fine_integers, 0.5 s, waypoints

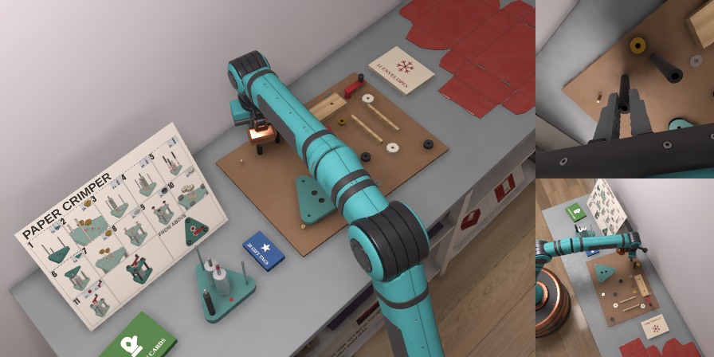R 877 122 93, 0 0 -100, -12 -99 0, 13. Camera -152 376 1403, 55 -14 -82, -34 -94 -7
87740,12230,9280,31355,-1858,-13,1290

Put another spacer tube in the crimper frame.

85999,12984,18664,31374,-1859,12,0
